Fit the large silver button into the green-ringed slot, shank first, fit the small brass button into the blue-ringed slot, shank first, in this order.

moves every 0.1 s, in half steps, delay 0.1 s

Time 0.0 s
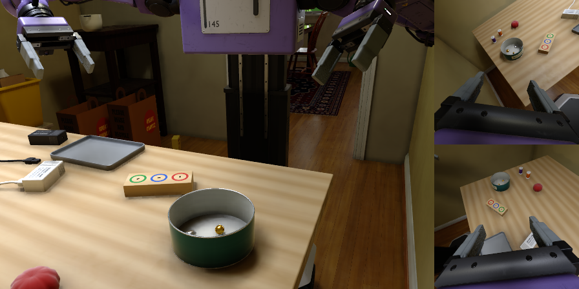C523 R423527422551566445431494428094e389481535 L551529394445564447464539585094e642518476

hold
R500504500 L500504500
R500516500e500516500 L500516500e500516500
R500534500e500534500 L500534500e500534500
R500552500e500550500 L500552500e501550502
R500568500e499558498 L500568500e500560504
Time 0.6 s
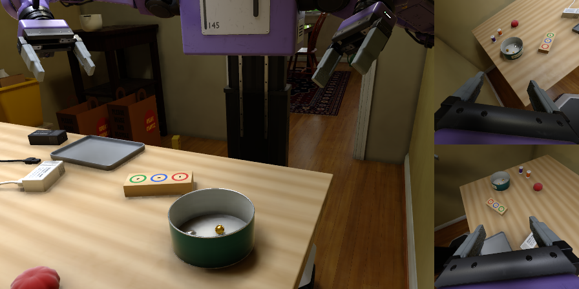C523 R423530422551566445431494428094e389482535 L551531394445564447464539585094e642520476

R500566500e500560500 L500568500e499560503
R500566500e500560500 L500566500e499562503
R500558500e500560500 L500558500e500558500
R500558500e500558500 L500558500e500558500
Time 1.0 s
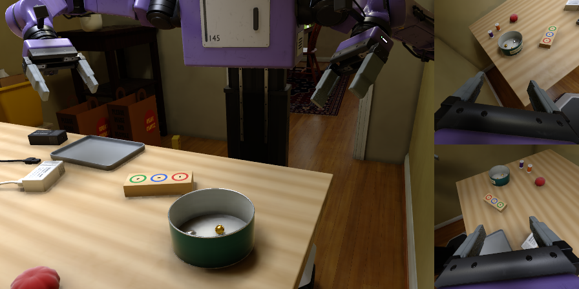C523 R423540422551566445431494428094e389491535 L551542394445564447464538585094e642529476

R500558500e500558500 L500556500e500558500
R500558500e500558500 L500556500e500558500
R500550500e501556502 L500548500e501556497
R500534500e501546502 L500534500e500544496
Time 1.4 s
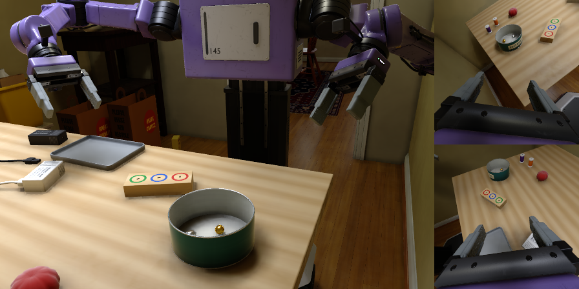C523 R423549422551566445431494428094e388500535 L551551394445564447464539585094e642538477

hold
hold
hold
hold
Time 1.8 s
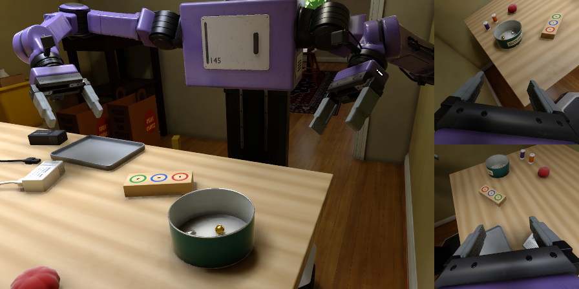C523 R423553422551566445431494428094e389506535 L551555394445564447464539585094e642544476

L480506492509490500500
L459512483517480498500
L437516474524470499500
L430518469528464497500
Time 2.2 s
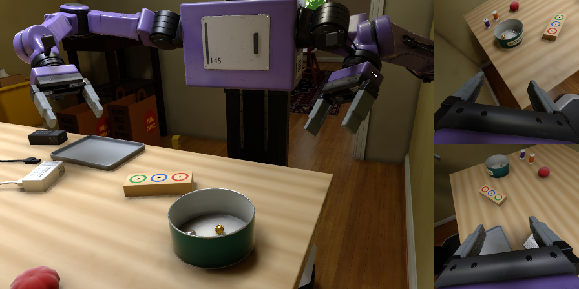C523 R423553422551566445431494428094e389506535 L548556393448567448459534585094e642541471

L427520464532458497500e447278356
L420524459536452495500e404266356
L403526458541448496500
L385528457544446497500
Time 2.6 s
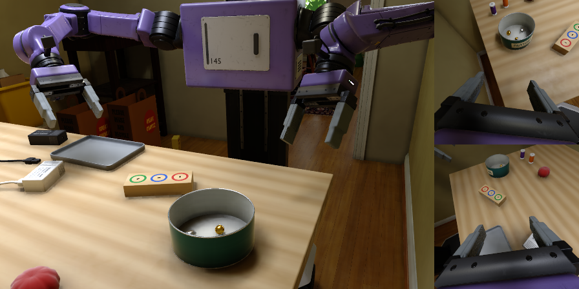C523 R423553422551566445431494428094e389506535 L537559386461577450441521578094e637510450

L376530457545444499500
L386526463540450499500
L401522471536456499500
L428516479527468499500
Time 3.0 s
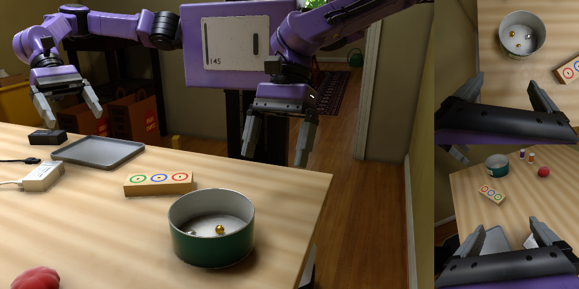C523 R423553422551566445431494428094e389506535 L520563379476588460421506561094e611489431

L450512486519478501500
L471506493
L485502497505494502500
hold
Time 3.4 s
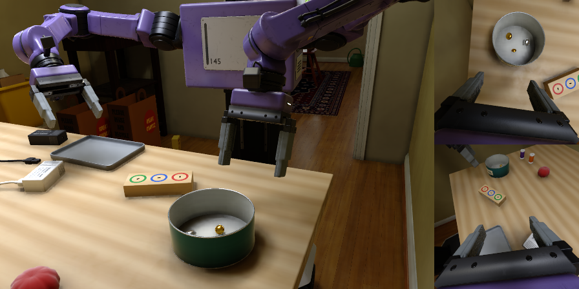C523 R423553422551566445431494428094e389506535 L512565377480592466414500551094e597488425

hold
hold
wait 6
L490502489503488501491
L476502476506476503475
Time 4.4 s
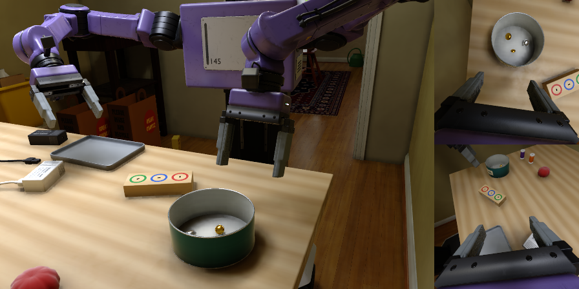C523 R423553422551566445431494428094e389506535 L512565377480592467414500551094e597488424

L459504461512458505500
L445504447516446505484
L437506440519438506500
L432506436520434508484
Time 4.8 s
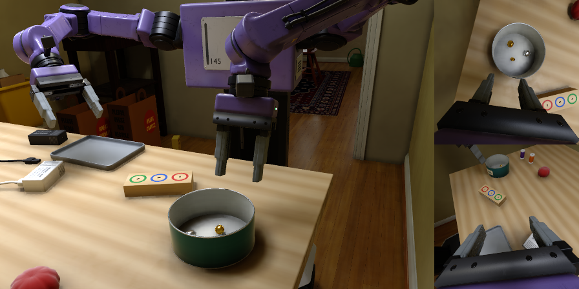C523 R423553422551566445431494428094e389506535 L506566370485594469405495530052e589489422

L432504436520432508500
L432504436520432508491
L441504443518440509500
L448504453515450508497
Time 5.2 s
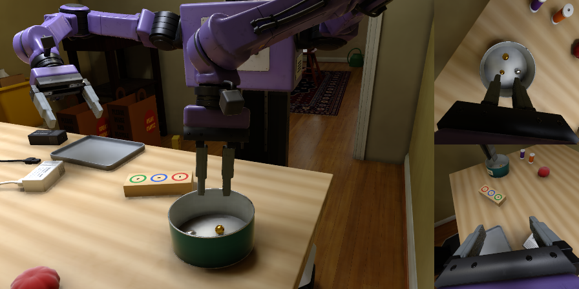C523 R423553422551566445431494428094e389506535 L495567360492597476401490494027e571494418

L462502466510462506500
L474502477506474503500
L486500487
hold
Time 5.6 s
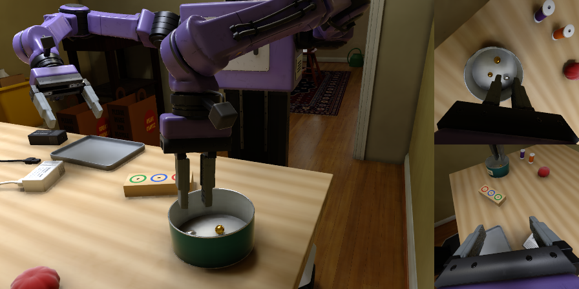C523 R423553422551566445431494428094e389506535 L489567355494598481404489473024e557500419

hold
hold
hold
L497520499500498500500
L496538500
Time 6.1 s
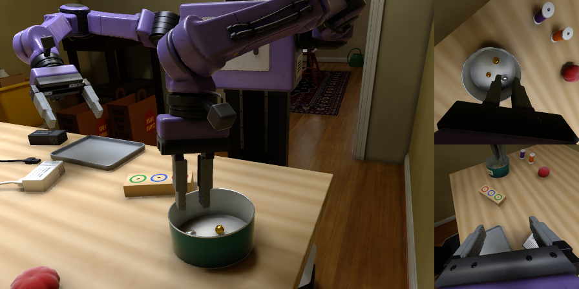C523 R423553422551566445431494428094e389506535 L489567354494598481405488472024e555501419

L493558499
L493564499498498501500
L494560501
L496548500
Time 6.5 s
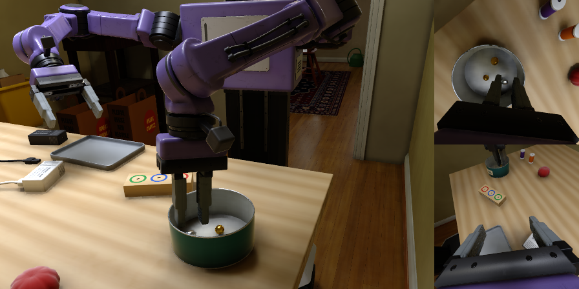C523 R423553422551566445431494428094e389506535 L488575354494598481405488470024e554505419

L498534501
L498524501
L500514500
hold
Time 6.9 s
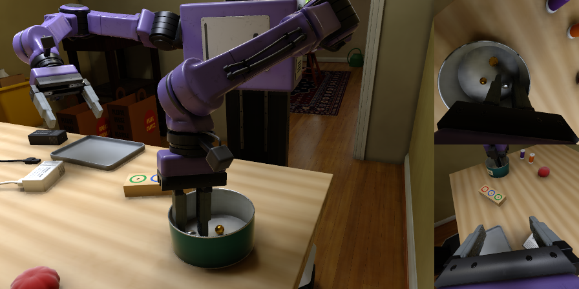C523 R423553422551566445431494428094e389506535 L487581354494598480405488470024e553509418

hold
hold
L500500500500500500476
hold
hold
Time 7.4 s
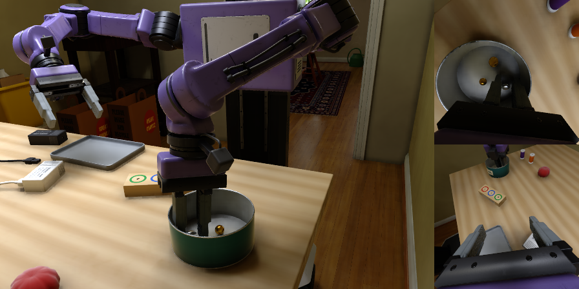C523 R423553422551566445431494428094e389506535 L487582354494598480405488470023e553509418

hold
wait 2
L503480501
L504456503
L504418507500498500500
